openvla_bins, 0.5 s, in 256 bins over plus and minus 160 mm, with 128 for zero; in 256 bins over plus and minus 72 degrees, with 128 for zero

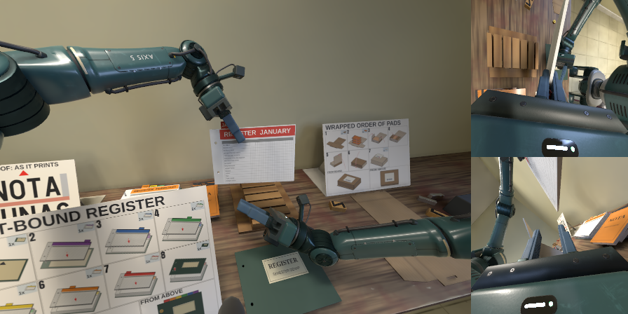R 19 124 398, -89 -44 11, 6 11 99, 35. L 11 -51 401, 54 82 19, -3 25 -97, 5. Base. Camera 495, 0 -84 -54

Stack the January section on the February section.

183 123 108 150 131 131 80 113 139 100 117 134 132 0 128 128 128
